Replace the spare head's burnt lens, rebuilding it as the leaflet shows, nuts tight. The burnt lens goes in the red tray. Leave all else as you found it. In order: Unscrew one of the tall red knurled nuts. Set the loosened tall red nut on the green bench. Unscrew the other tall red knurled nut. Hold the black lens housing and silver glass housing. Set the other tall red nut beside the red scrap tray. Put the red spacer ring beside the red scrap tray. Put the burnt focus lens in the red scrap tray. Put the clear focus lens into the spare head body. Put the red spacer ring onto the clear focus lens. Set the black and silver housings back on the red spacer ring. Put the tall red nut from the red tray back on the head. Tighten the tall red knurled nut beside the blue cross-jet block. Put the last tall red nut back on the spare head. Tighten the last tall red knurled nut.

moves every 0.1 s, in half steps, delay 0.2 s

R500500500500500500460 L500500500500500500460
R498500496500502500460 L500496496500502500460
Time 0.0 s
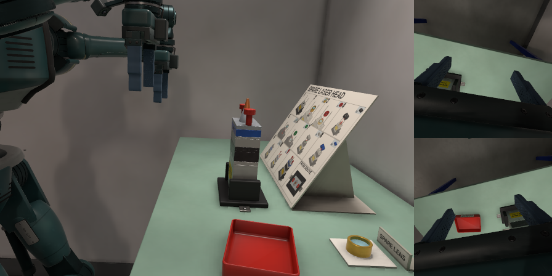C514 R470514398499600500500500600110e448485332 L469526468500600501501499600110e446488537

R497498490500506500460e492490489 L500490487500506500460e505486493
R493496479500514500500e481480476 L497478470500516500464e515470478
R488492465500522500500e470472466 L498466454500524500500e522462465
R483490455500530500500e461472457 L496456438500530500500e526450452
R480490450502534499500e454472452 L498448428500534500500e527444440
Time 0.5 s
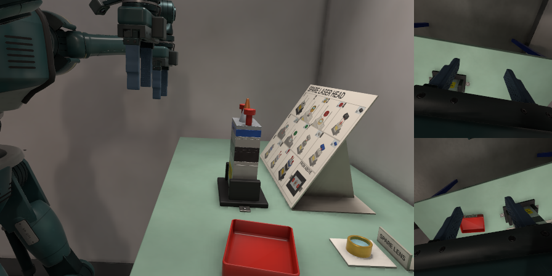C514 R469513395499600500507501600073e447483330 L469523464500600501509499600078e447485535

R481490447502536499500e449472452 L496448429499536498500e523452438
R480488445500538500500e450480457 L496452434497534499500e517452443
R480488445500538500500e453492459 L498462449498526501500e508456455
R481488447500536500500 L498474467500518500500
R480490450500534500500 L499488482500530500500
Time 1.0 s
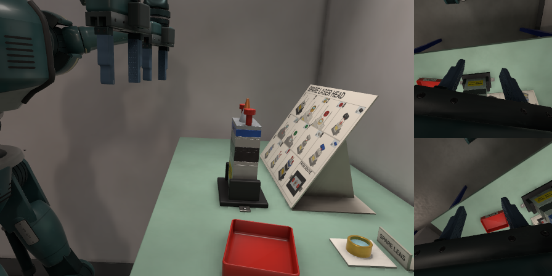C514 R464511382500600500538500593064e435477318 L468510447500600500537500593064e453473520

R483490455500532500500 L501496493499558498500
R487492464500524500500 L500500500499578498500
R491494475500516500500 L500502500500584500500
R495498487500508500500 L500500500500562500500
L500500500500530500500
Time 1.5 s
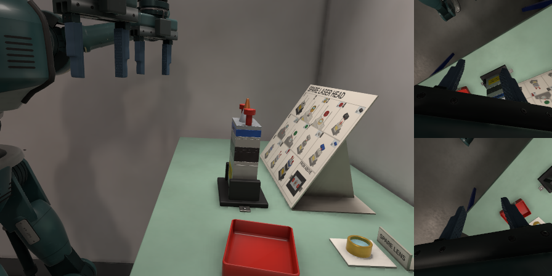C514 R459508371500600500561499579064e424478310 L468508444500600500575500566064e455471515

L500500500500508500500
hold
hold
B504500500
B514500500
B527500500
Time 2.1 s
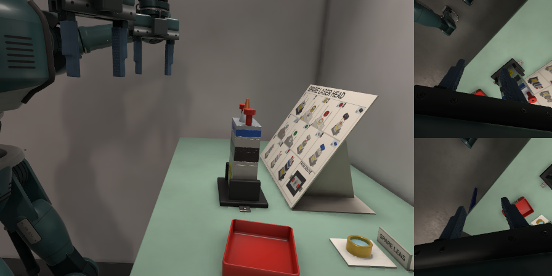C514 R459508370500600500563500578064e423478309 L468508443500600500587500549064e455473515

B541500500
B552500500
B560500500
B564500501
B565501501
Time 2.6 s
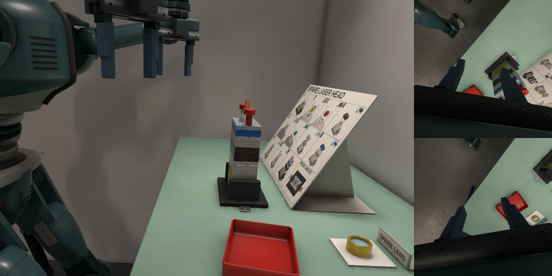C514 R474508370501600500563499578064e438478309 L483508443500600500587500549064e471473515

B563501500
B557500500
B548500500
R497498499500502500500 B537500500
B525500500
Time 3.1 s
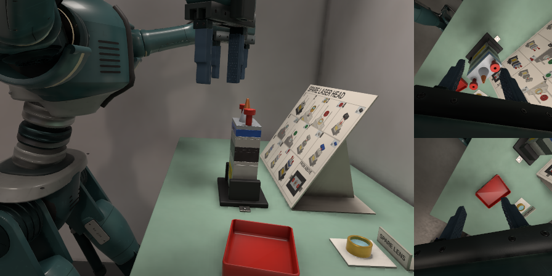C514 R507508370500600500563500578064e471478309 L516508444500600500587500549064e503473515

R496498500500500500500 B512500500
hold
hold
hold
hold
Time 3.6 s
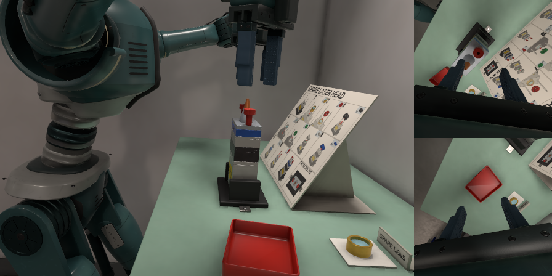C514 R519508370500600500563500578064e483478309 L528508444500600500587501549064e515473515

hold
hold
hold
L497504499500504500472
L493512499500508500500
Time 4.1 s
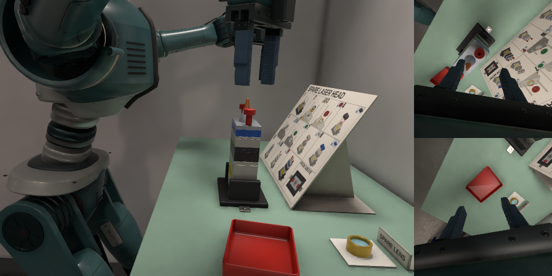C514 R518508370500600500563500578064e482478309 L527508444500600500587500549064e515473515

L487532498500514500500
L486552496500518500500
L492566498
L497570499500504500500
L500556500
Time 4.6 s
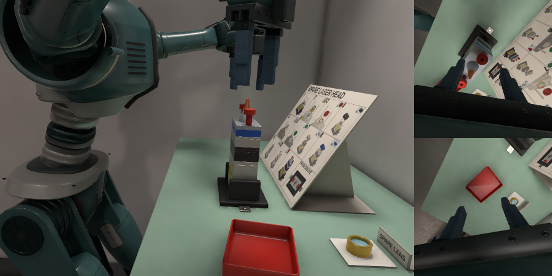C514 R518508370500600500563500578064e482478309 L525516443500600500592500540060e515476516

L500538500
L500516500
hold
L500500500
L500500500500500500479
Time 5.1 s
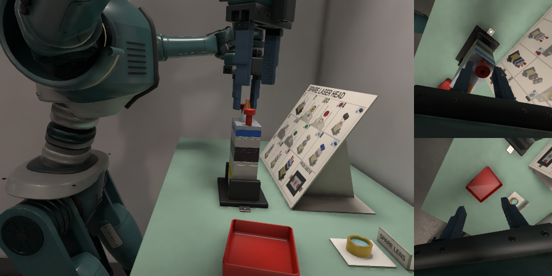C514 R518508370500600500563500578064e482478309 L525526443500600500592500540036e516483517

hold
hold
hold
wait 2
L500500500500494500500
L500500500500456500500
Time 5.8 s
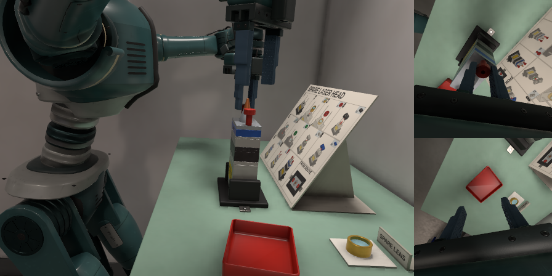C514 R518508370500600500563500578064e482478309 L525526443500600500592500540024e516483517

L500500500500412500500
L500500500500390500500e496482502
L500500500500386500500
L500500500500386500500
L500500500498384501500
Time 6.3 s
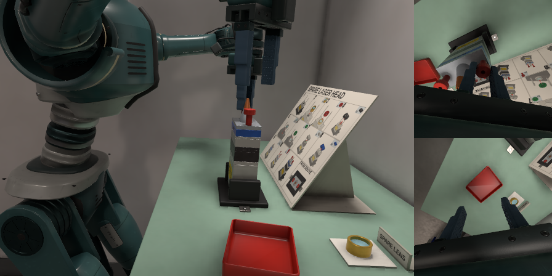C514 R518508370500600500563500578064e482478309 L525526443500600500552500585024e516481517

L500500500498386501500
L500500500498386501500e496484502
L500500500498386501500
L502500499498384501500
L502500499498384501500e496482500
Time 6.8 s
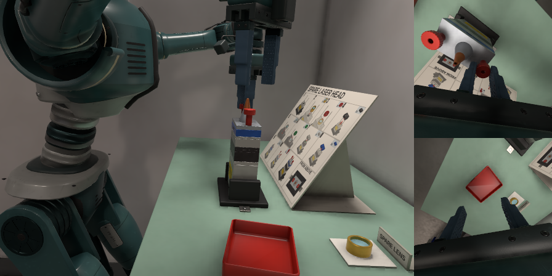C514 R518508370500600500563500578064e482478309 L525526443500600500454500589024e515478517

L502500499498386501500
L502500499498386501500
L502500499498386501500
L502500499498386501500
L502500499500386500500e495478498
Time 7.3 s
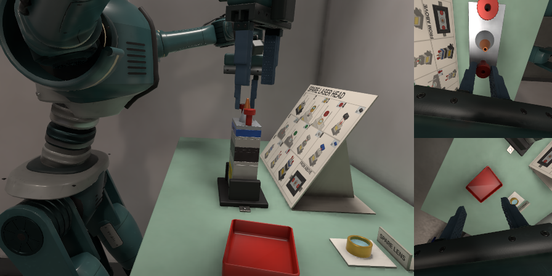C514 R518508370500600500563500578064e482478309 L525526443500600500400500507024e514473517

L502500499498386501500
L502500499498386501500
L502500499498386501500
L502500499498384501500e494478497
L502502499498384501500
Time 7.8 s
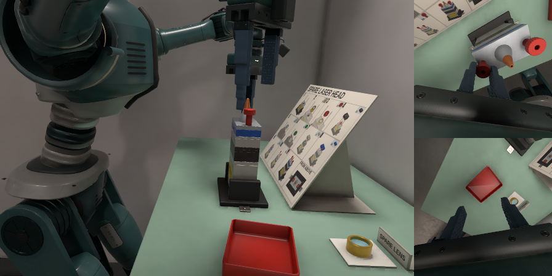C514 R518508370500600500563500578064e482478309 L525526443500600500442500418024e513469517

L502502499498386501500
L502502499498386501500e491476496
L502502499498386501500
L502502499498386501500
L502502499498386501500
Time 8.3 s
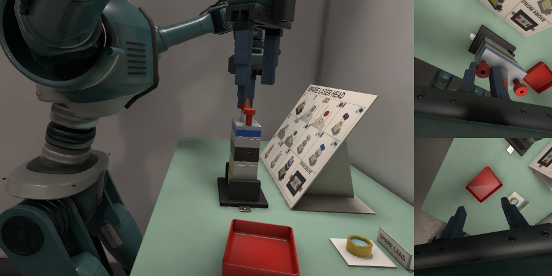C514 R518508370500600500563500578064e482478309 L525526443500600500540500409024e511463516

L502502499498386501500
L502502499500392500500
L502502499500430500500
hold
L502502499500496500500
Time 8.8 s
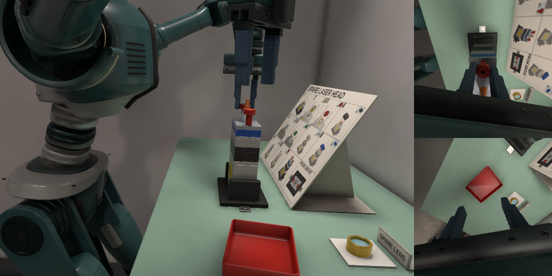C514 R518508370500600500563500578064e482478309 L525526443500600500598500482024e509457515

hold
R500500500500506500495 L502502499500500500515
R500500500500542500500 L502502499500502500509
R502500499500582500500 L502502499500510500500e499496498
R500500500501604502500 L500500500500548500500
R500500500503608501500 L498498501500588500500
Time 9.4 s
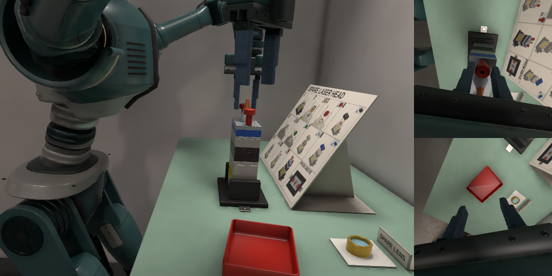C514 R518508370500600500571500570059e482478309 L525526443500600500599500488035e508456514

R500500500500608500500e495490498 L500500500500610500500
R500500500500606500500 L500500500502616499500
R500500500501606502500 L500500500501616497500
R500500500503608501500 L500500500500616500500
R500500500500608500500e493486499 L500500500500616500500
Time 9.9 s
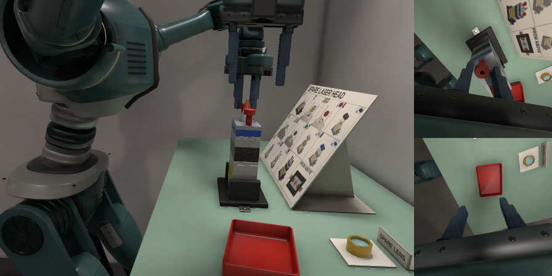C514 R518508370500600500598500483059e481476309 L525526443500600500565500424033e510461516

R500500500500606500500 L500502500500616500500
R500500500500606500500 L500502500501616497500e505516502
R500500500501608502500 L500500500501616497500
R500500500501608502500 L500500500500616500500
R500500500500608500500 L500500500500618500500
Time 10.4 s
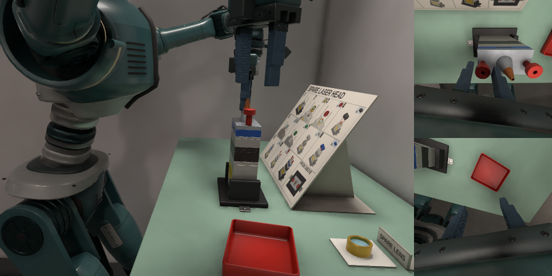C514 R518508370500600500542500409059e480473309 L525527443500600500467500406033e512467517

R500500500500606500500e493488499 L500500500500616500500
R500500500502608499500 L500500500501618497500
R500500500502606499500 L500500500501616497500
R500500500501606502500 L500500500500616500500e503512501
R500500500501608502500 L500500500500616500500
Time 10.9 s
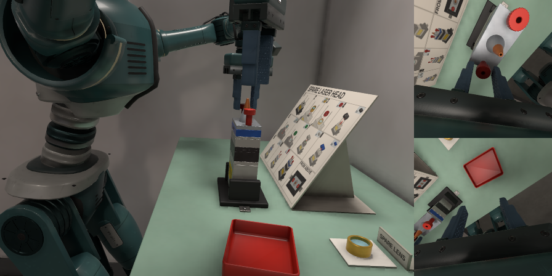C514 R518508370500600500449500414059e479471309 L525526443500600500402500482033e514472517

R502500499500602500500 L500500500502616499500
R500500500500564500500 L498500501502616499500
R500500500500524500500 L500500500500616500500
L500500500500618500500
R500500500500500500500 L500502500502618499500e503512501
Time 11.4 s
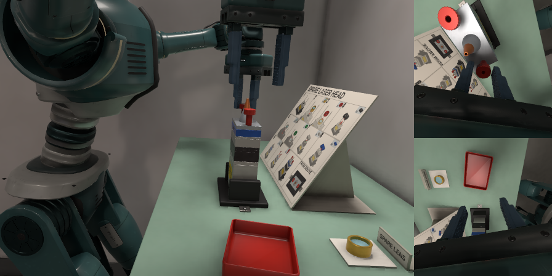C514 R518508370500600500402500481059e478470309 L525526443500600500434500575033e515476517

L500500500502616499500
L500500500500616500500
L500500500500616500500
L500500500499610498500
L500500500500572500500
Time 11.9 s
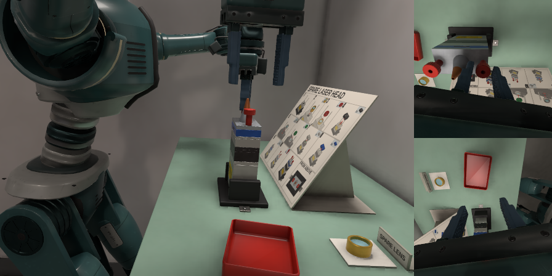C514 R518508370500600500401500483059e478470309 L525526443500600500532500595033e516480517

hold
L500498500500504500500
hold
L500500500500500500481
hold
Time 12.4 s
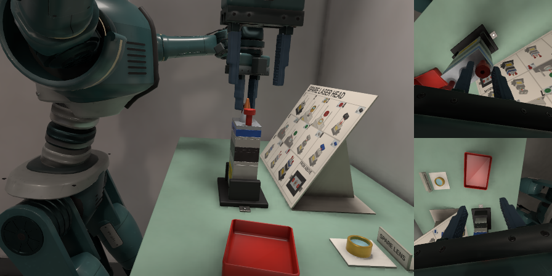C514 R518508370500600500401500483059e478470309 L525526443500600500576500565033e516483517

hold
L500500500
hold
hold
L500500500500474500500e498490501
L500500500500430500500
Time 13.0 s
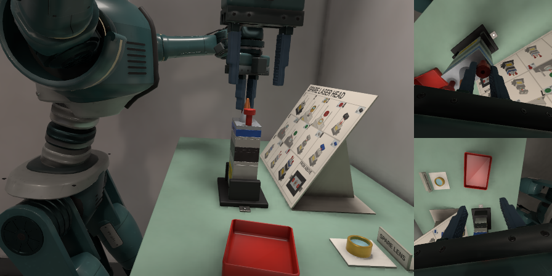C514 R518508370500600500401500483059e478470309 L525526443500600500576500565024e516483517

L500500500500396500500
L500500500500384500500
L500500500500384500500
L500500500500384500500e496482502
L500500500498384501500
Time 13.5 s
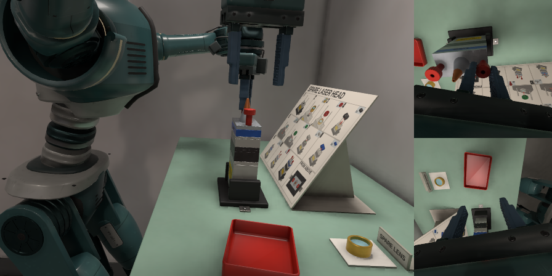C514 R518508370500600500401500483059e478470309 L525526443500600500522500597024e516480517

L500500500498384501500
L499500498498384501500
L499500498498384501500e496480500
L499500498498384501500
L501500497498382501500
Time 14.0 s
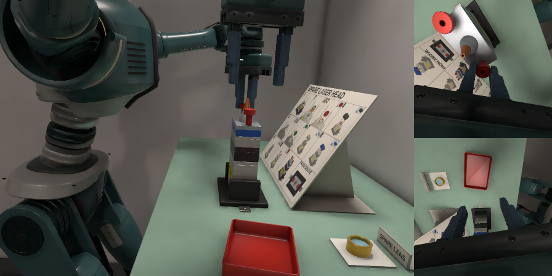C514 R518508370500600500401500483059e478470309 L525526443500600500427500568024e515476517

L501500497498384501500
L501500497498384501500e495480498
L501500497498384501500
L501500497500384500500
L502500499498384501500
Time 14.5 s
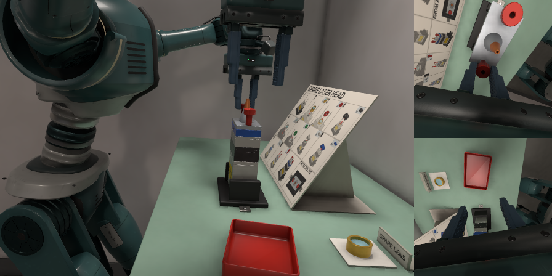C514 R518508370500600500401500483059e478470309 L525526443500600500404500471024e514471517

L502500499498382501500e494478497
L502500499498382501500
L502500499498384501500
L502500499498384501500
L502500499498382501500e491474496
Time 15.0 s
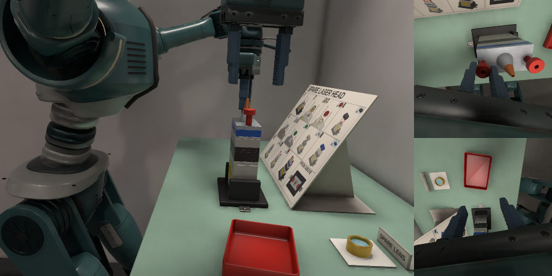C514 R518508370500600500401500483059e478470309 L524526443501600500477500403024e512466517

L502500499498384501500
L502502499498384501500
L502502499498382501500
L502502499498382501500
L502502499498408501500e489476492
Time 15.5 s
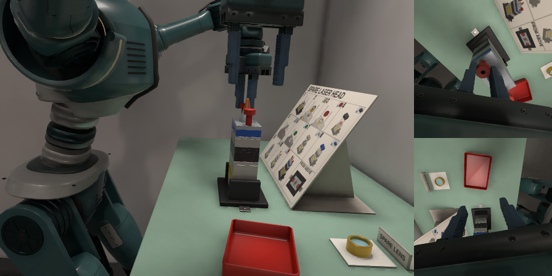C514 R518508370500600500401500483059e478470309 L525526443500600501572500431024e510460515

L502502499500454500500
hold
hold
L502502499500500500515
L502502499500500500510
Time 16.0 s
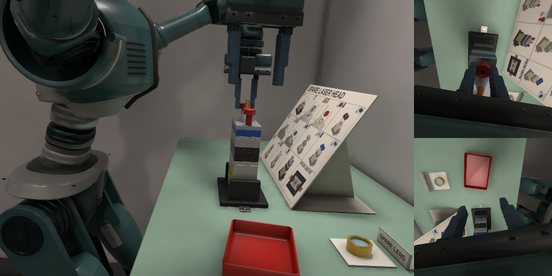C514 R518508370500600500401500483059e478470309 L525526443500600500599500487024e508455514

hold
hold
L498498501500508500500
L500500500500548500500
L500500500500590500500
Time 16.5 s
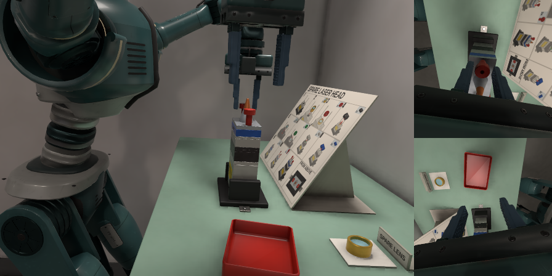C514 R518508370500600500401500483059e478470309 L525526443500600500599500488034e508455514

L500500500499612498500
L500500500499614498500
L500500500502616499500
L500500500502618499500
L500500500502618499500
